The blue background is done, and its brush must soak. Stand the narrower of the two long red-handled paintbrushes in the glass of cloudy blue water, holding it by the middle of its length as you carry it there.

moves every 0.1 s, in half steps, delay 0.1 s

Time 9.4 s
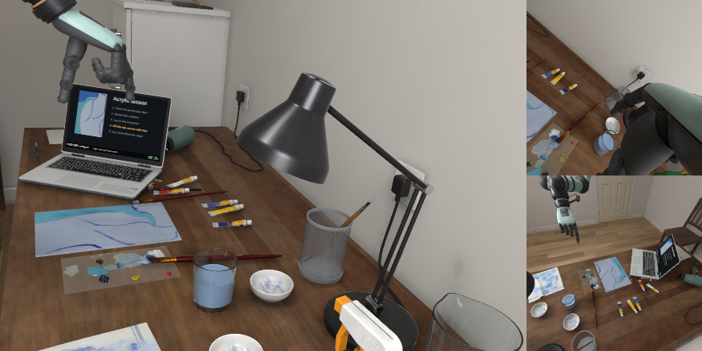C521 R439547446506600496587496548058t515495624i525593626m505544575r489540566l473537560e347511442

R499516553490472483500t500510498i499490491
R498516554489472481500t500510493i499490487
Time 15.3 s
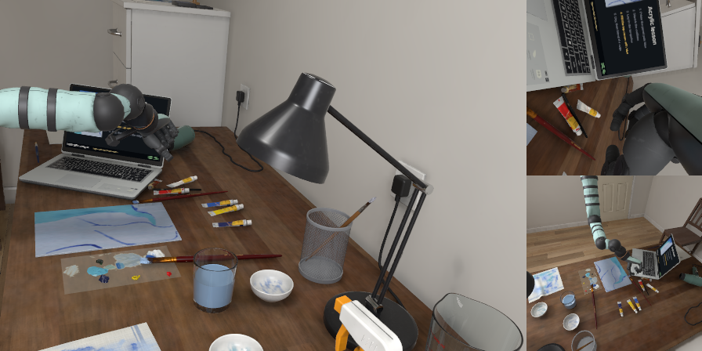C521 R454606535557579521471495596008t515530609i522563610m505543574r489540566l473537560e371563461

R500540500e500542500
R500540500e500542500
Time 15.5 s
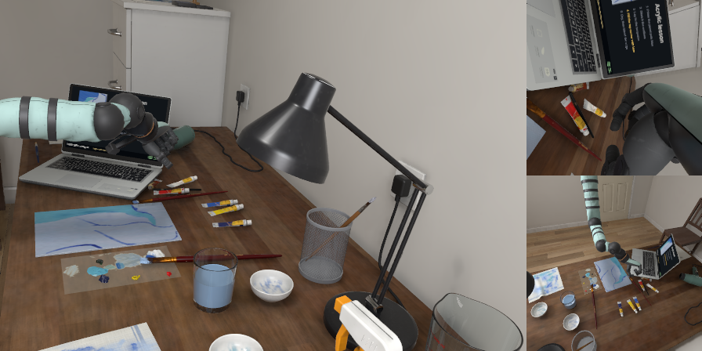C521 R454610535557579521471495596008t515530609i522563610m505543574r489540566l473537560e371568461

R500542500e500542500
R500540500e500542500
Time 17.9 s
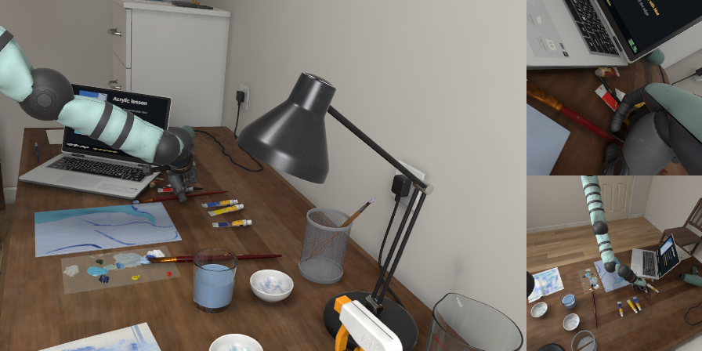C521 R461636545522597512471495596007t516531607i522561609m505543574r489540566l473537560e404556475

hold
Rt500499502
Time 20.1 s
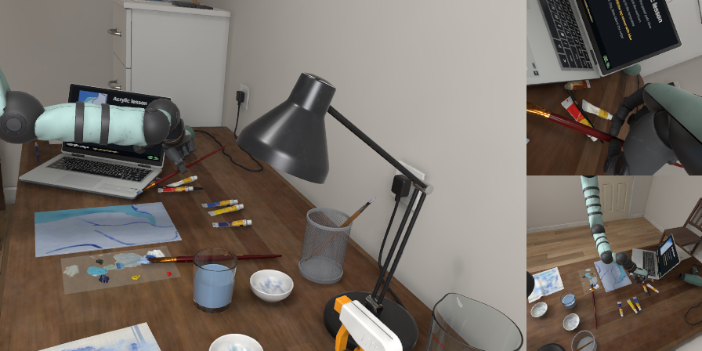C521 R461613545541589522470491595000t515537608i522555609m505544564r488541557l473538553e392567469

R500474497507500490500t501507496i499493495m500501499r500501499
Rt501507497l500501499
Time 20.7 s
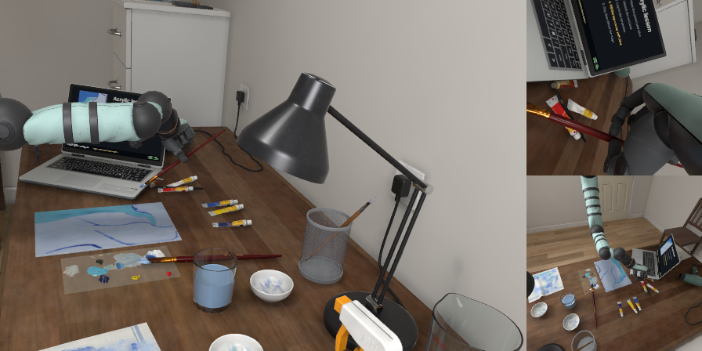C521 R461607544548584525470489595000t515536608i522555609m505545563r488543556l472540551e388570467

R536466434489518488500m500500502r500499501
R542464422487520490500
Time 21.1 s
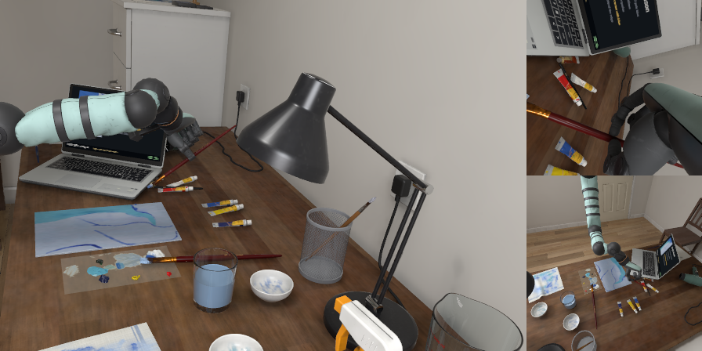C521 R472599526558581509483501599000t515536608i522555609m505545565r488542557l472540552e388571462

R550470413490516490500t501505498i500495497r500501499
R550472413488516491500t501502499i500497498
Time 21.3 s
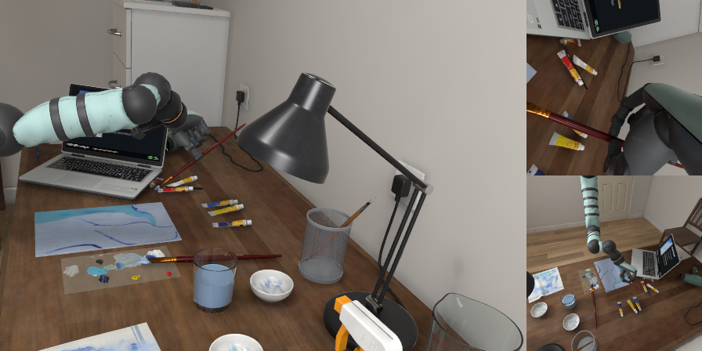C521 R477595516561579502490505599000t515537608i522555609m505545564r488543557l472540552e389571459

R551474415488514491500t501503499i500496498
R549478414490514490500r500499501
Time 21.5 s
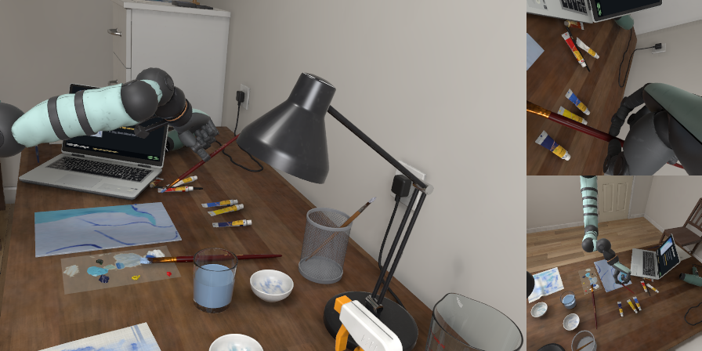C521 R482593509563577497494508599000t515536608i522555609m505545564r488543556l472540552e390570457

R551478410490514490500t501502499i500497498m500500501
R552480412491514492500
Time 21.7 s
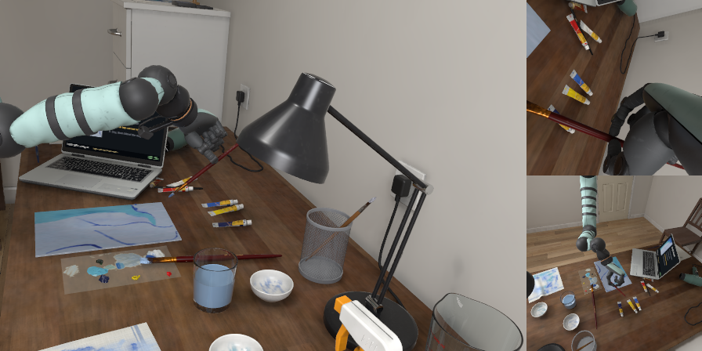C521 R487591498566575491500512599000t516536608i522554609m505545564r488542557l472540552e392569455

R553480414491514492500t500502499l500500501
R549484412490512493500
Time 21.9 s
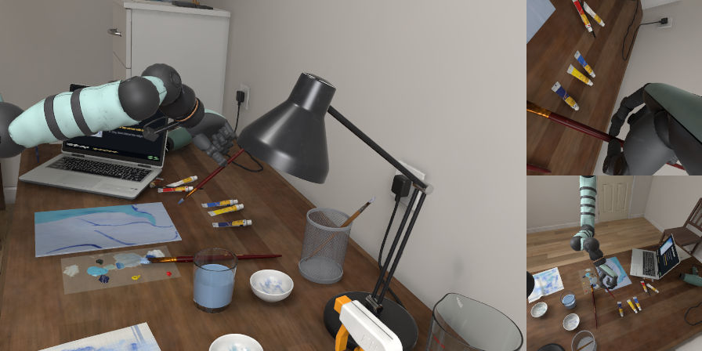C521 R494588486568572484507516598000t516536608i522554609m505545565r488542557l472540552e394568450

R551484410491512492500
R553486411491514492500
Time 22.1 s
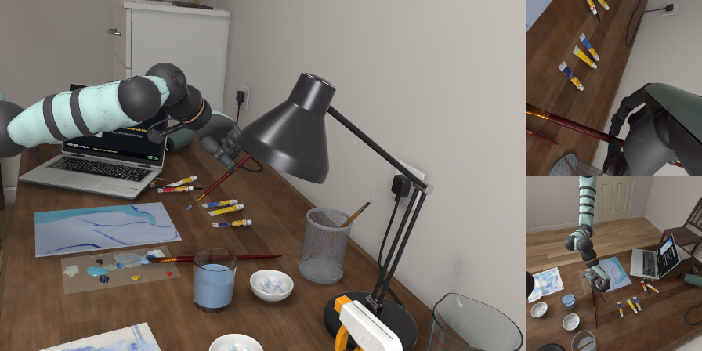C521 R500586475569569478512519597000t515536608i522554609m505545565r488542557l472540553e396566447

R552490412491514492500t501503499
R552492412491514492500t501504499i500496498m500500499l500500499
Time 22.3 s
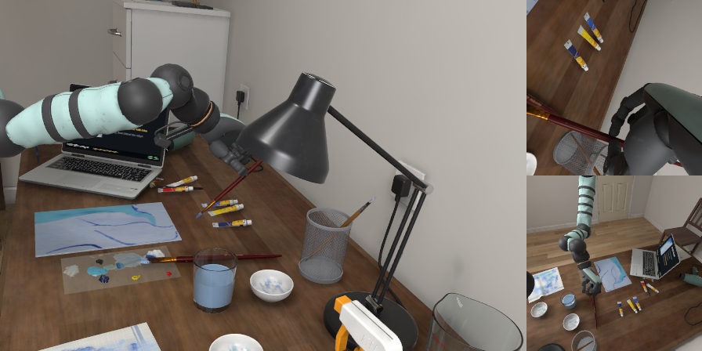C521 R504585468570567474516521596000t515536608i522554609m505545565r488542557l472540553e397565445

R547494416491512492500t501505498i500495497r500501499
R543496421491512492500t501506498i500494496
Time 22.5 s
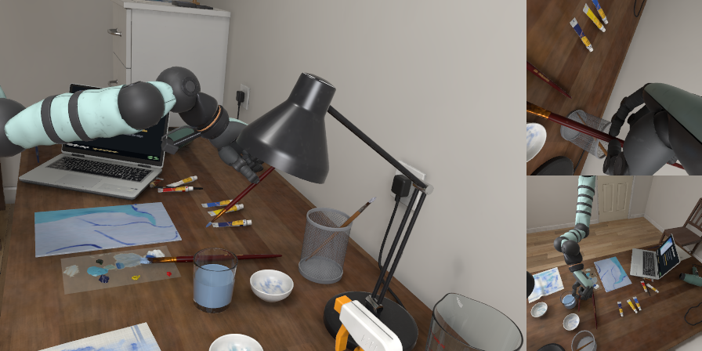C521 R510584458570564468521524595000t516536608i522554609m505545564r488542557l472540552e398564443

R537500433491512492500t501506497m500500499l500501499
R530504446492510493500t501507497i500493495r500500499
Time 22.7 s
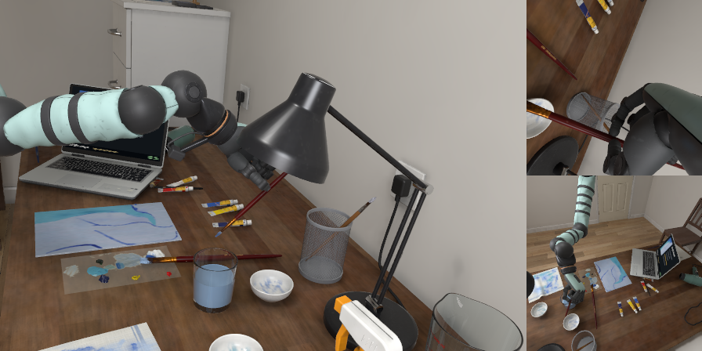C521 R515584449570561463526526593000t516536608i522554609m505545564r488543557l472540552e400563441

R519504466494508495500
R509502486t501508497i499492495
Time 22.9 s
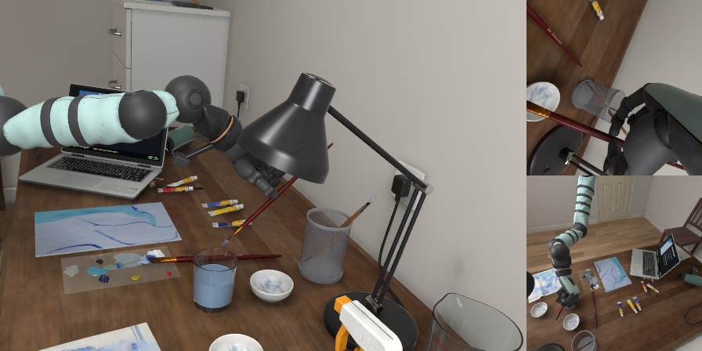C521 R518584442570558458531528591000t515536608i522554609m505545563r488543556l472540551e400562440

R500502500
Rt501506498i500493496
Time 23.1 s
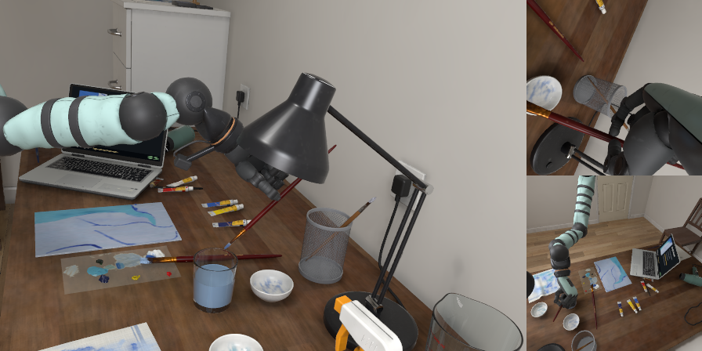C521 R518584442570558458531528591000t515537608i522554609m505545563r488543556l472541551e400563440

Rt501503499i500496498
R492510499502500499500r500500501
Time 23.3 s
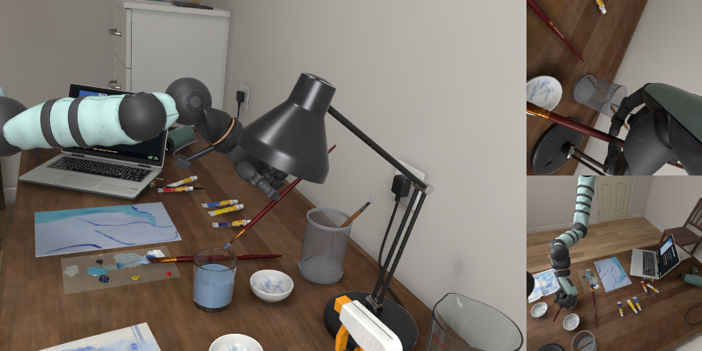C521 R518584442570557458531528591000t515537608i522554609m505545563r488543556l472541551e400563440

R481528494502500496500m500500501l500499501
R470542490502500493500t500503499
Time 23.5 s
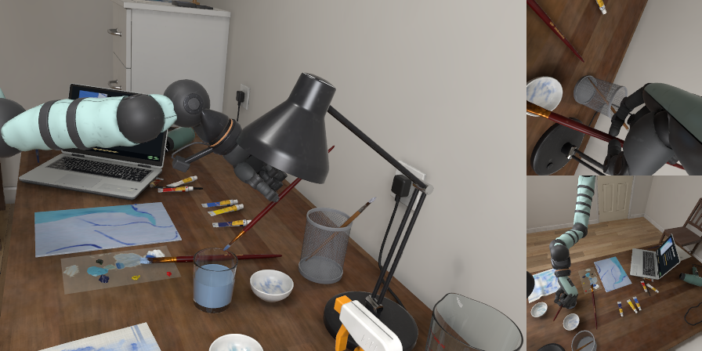C521 R517586442571557458531527591000t516537608i522555610m505545563r488543556l472540551e399563440

R466548491504500489500m500500502r500499501
R464550489506500488500
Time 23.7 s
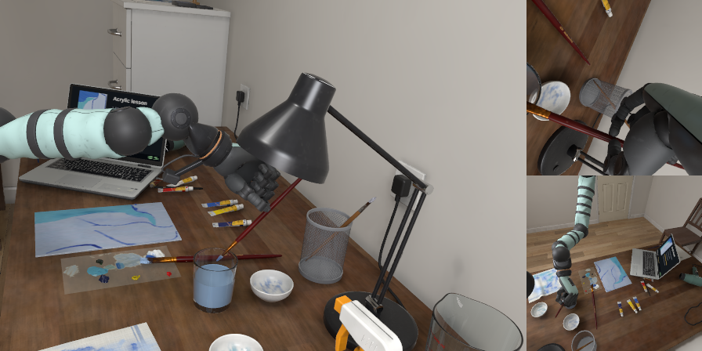C521 R514591441572555459532525591000t515536608i522555610m505545564r488543557l472540552e394567440

R464548489505500486500
R471544491503500488500
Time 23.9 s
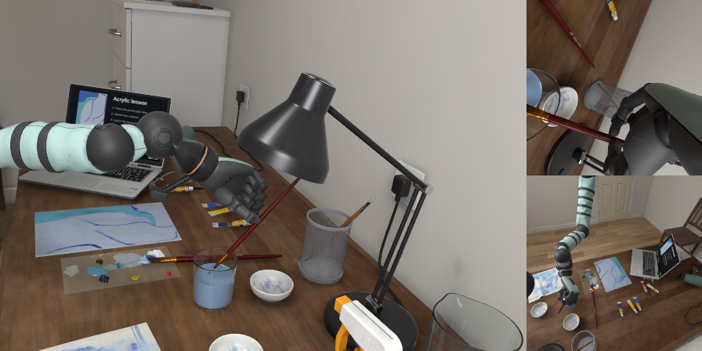C521 R509597439576552460534521592000t515536608i522555610m505545565r488542557l472540552e385573440

R478538494503500490500
R486530495502500493500
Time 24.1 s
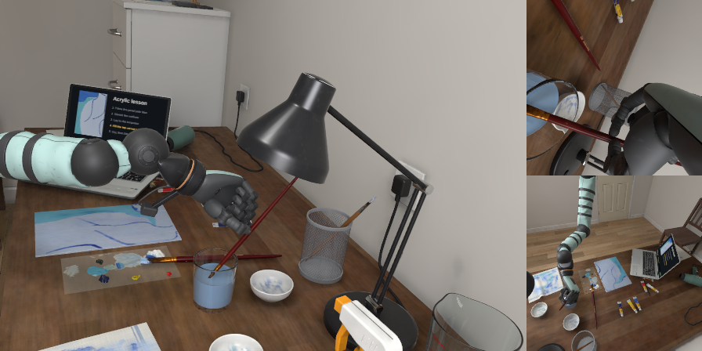C521 R507601439577550461534519592000t515536608i522555610m505545565r488542557l472540552e382574441

R489526496501500494500
R494516499
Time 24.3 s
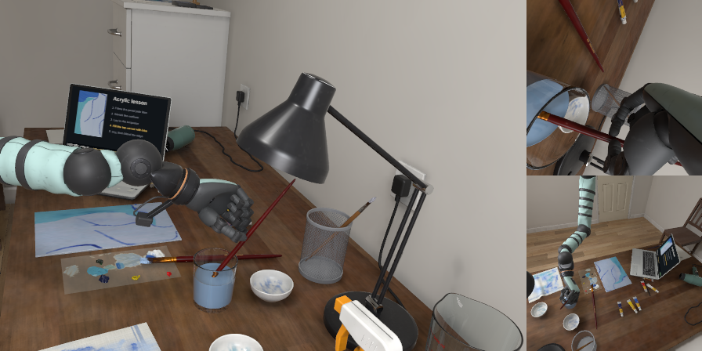C521 R505604438579548461535517592000t515536608i522555610m505545565r488542557l472540552e378576441

R497508500
R502500499
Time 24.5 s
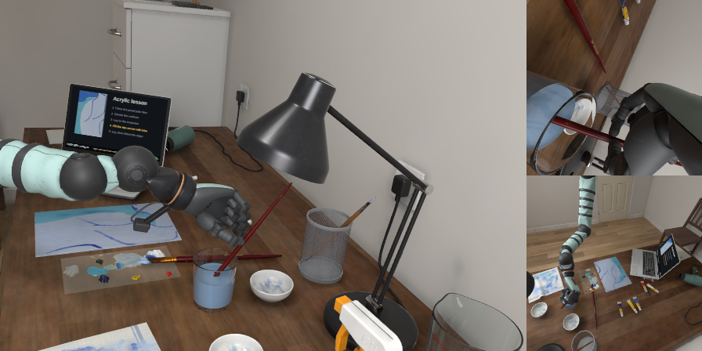C521 R505605438579548461535517592000t515536608i522555610m505545565r488542557l472540552e378577441

hold
hold
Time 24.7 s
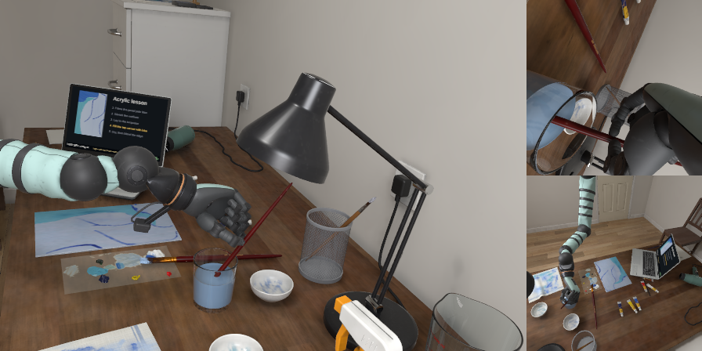C521 R505605438579548461535517592000t515536608i522555610m505545565r488542557l472540552e378577441

Rt500501500i500498499
R503500500t500499500i500501500
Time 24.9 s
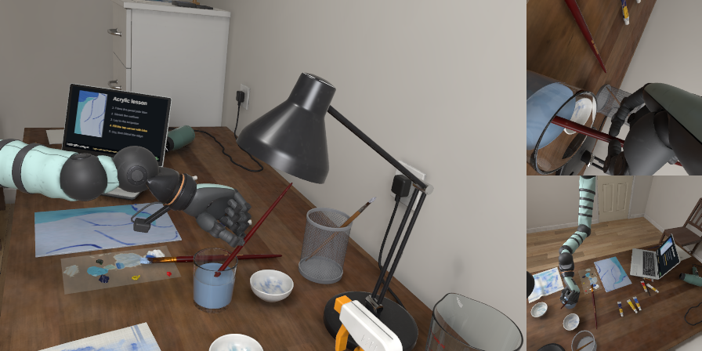C521 R505605438579548461535517592000t515536608i522555610m505545565r488542557l472540552e378577441

R504502502
Rt500499500i500501500
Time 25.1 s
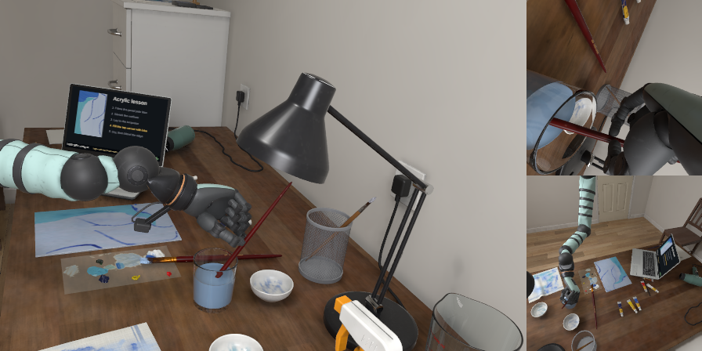C521 R505605438579548461535517592000t515536608i522555610m505545565r488542557l472540552e378576441

R501502502t500498500i500503500m500500501r500500501l500500501
Rt500497500i500504500
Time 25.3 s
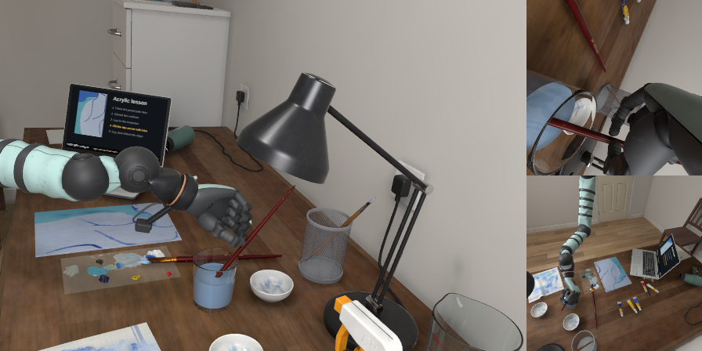C521 R506606439579548461535517592000t515535608i522556610m505545565r488542558l472540552e378576441

R491490504t500494500i500507500m500499504r500499504l500499503
R474474512t500491501i501509500m500499505r500499505l500499504
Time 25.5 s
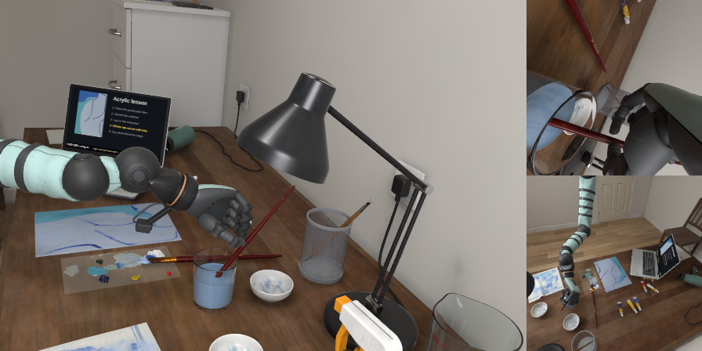C521 R505605439579548461535517592004t515533608i522560610m505544567r488541559l472539553e378577442

R460460520t500489500i501510500m500500505r500499505l500498505
R453446524t501490500i501511500m500500505r500499504l500499504
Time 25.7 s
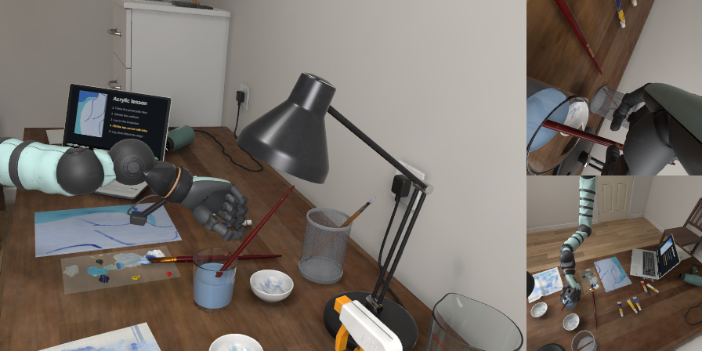C521 R500600441579548461535517592014t515526609i523566610m505544571r489541563l473538557e374578443

R451434524t500489501i501511500
R451430524t500489505i501511504r500500502
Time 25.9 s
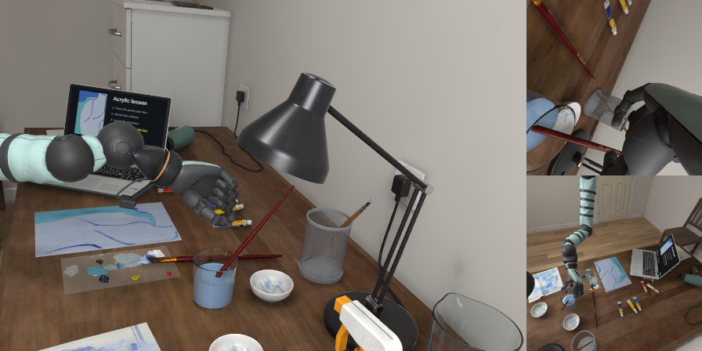C521 R495593444579548461535517592024t515520609i523573610m505544573r489540565l473538559e371580444

R452428523t500491506i501509506
R457428522t500495504
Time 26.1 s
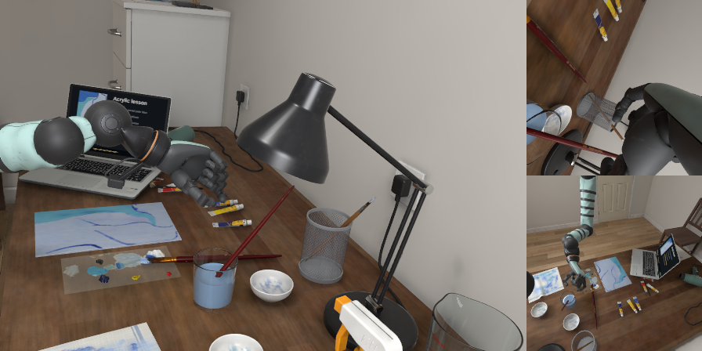C521 R491587446579548461535517592032t515514612i524579612m505544574r489540565l473538559e370580444

R461434519
R467442517
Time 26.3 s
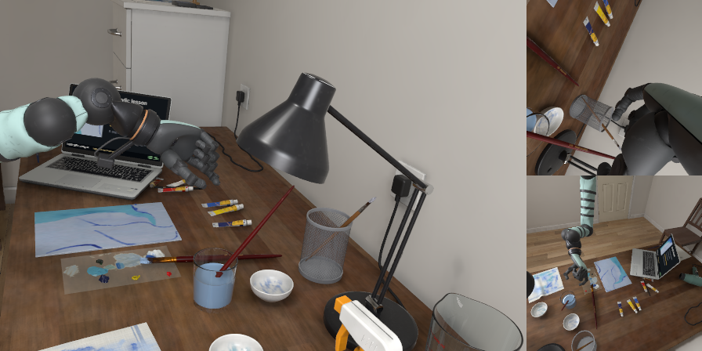C521 R486579448579548461535517592037t515511614i524582615m505544574r489540566l473538559e369580444

R478460511
R492482503
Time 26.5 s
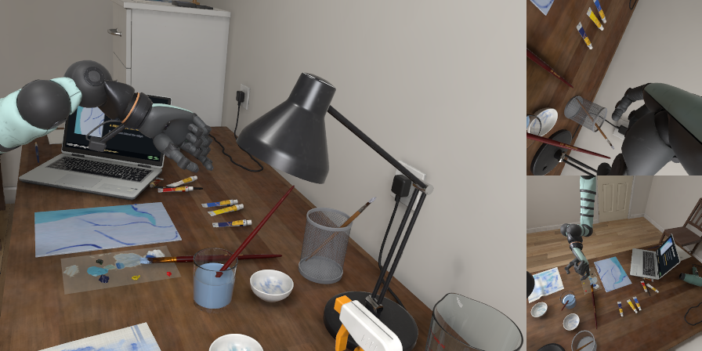C521 R482574450579547461535517592037t515511614i524582616m505544574r489540566l473538559e370580443

hold
hold
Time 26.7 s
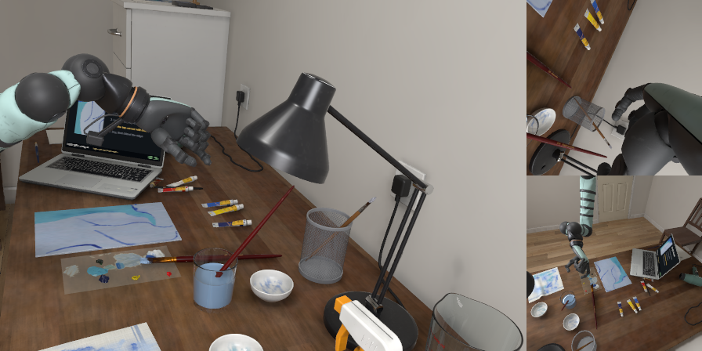C521 R482573450579548461535517592037t515511614i524582616m505544574r489540566l473538559e371579443

hold
hold
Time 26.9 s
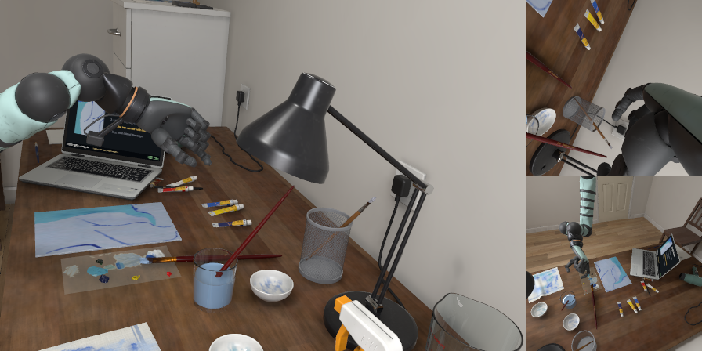C521 R482573450579548461535517592037t515511614i524582616m505544574r489540566l473538559e371579443

hold
hold
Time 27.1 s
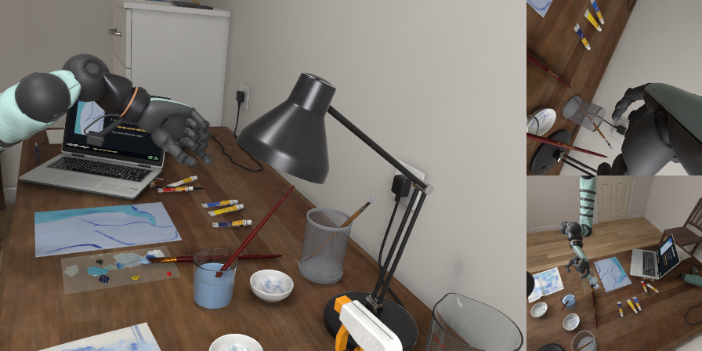C521 R482573450579548461535517592037t515511614i524582616m505544574r489540566l473538559e372579443

hold
hold
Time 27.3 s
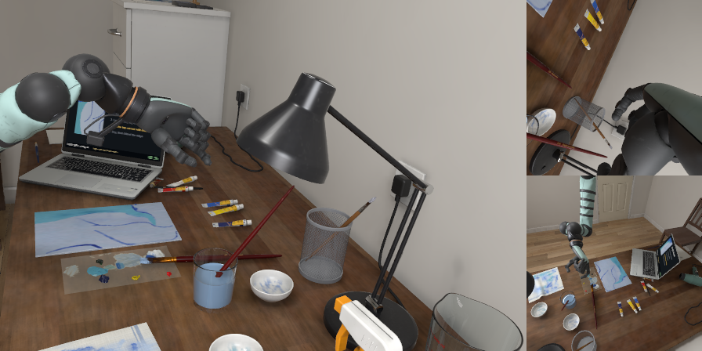C521 R482573450579548461535517592037t515511614i524582616m505544574r489540566l473538559e372579443

hold
hold
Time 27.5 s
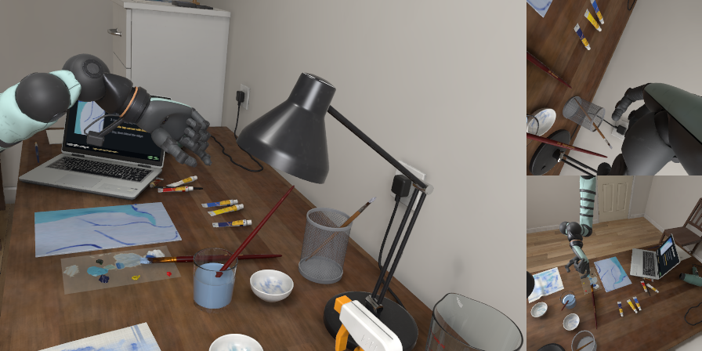C521 R482573450579548461535517592037t515511614i524582616m505544574r489540566l473538559e372579443

hold
hold
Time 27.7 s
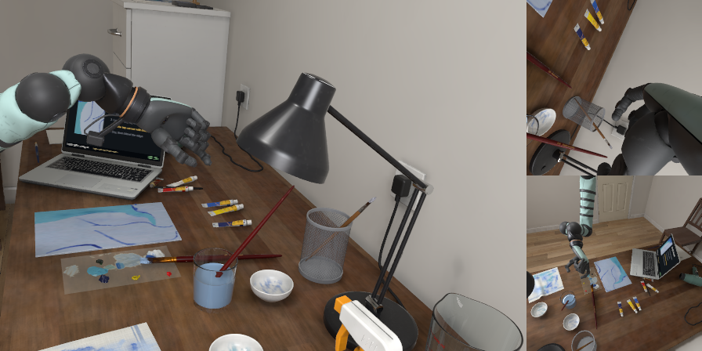C521 R482573450579548461535517592037t515511614i524582616m505544574r489540566l473538559e372579443

hold
hold
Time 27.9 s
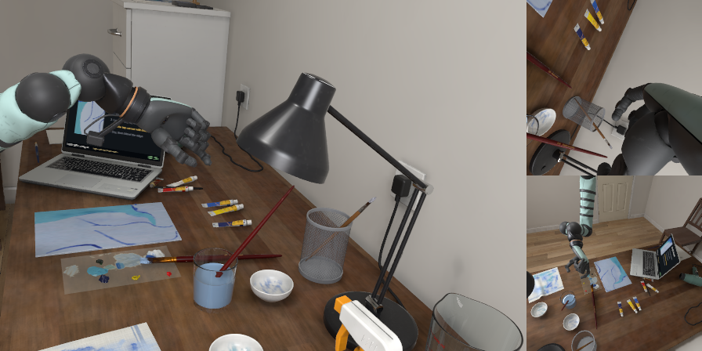C521 R482573450579548461535517592037t515511614i524582616m505544574r489540566l473538559e372579443

hold
hold
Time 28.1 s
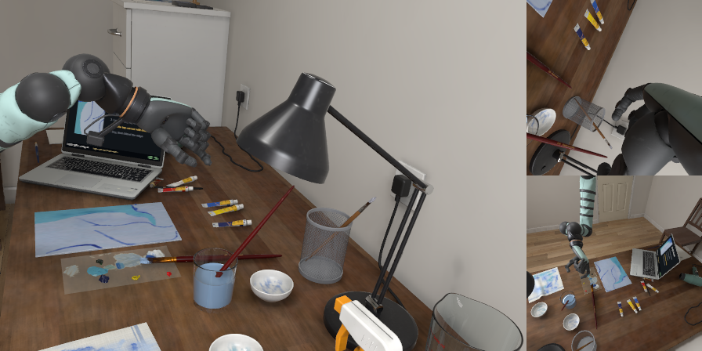C521 R482573450579548461535517592037t515511614i524582616m505544574r489540566l473538559e372579443

done
